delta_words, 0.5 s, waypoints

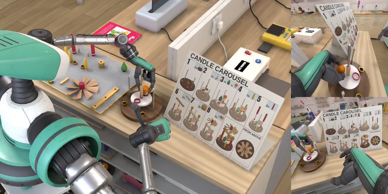R 19 1154 1093, -27 74 61, 91 -1 42, 51, tips 15 1 124, 15 92 126, 6 44 74, -10 40 66, -21 39 60. L -7 1188 1350, -2 84 -54, -100 -1 3, 15, tips 15 -25 124, 15 -66 125, 7 -45 62, -10 -42 56, -22 -42 51. Base. Camera 1277, 0 68 74, 100 1 0

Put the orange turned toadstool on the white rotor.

R right 0 close 1t500500500i500500500m500500500r500499500l501500500 L down 1 tipaway 0 open 11t500509500i500489500m500501504r500501504l500500502 B500500500
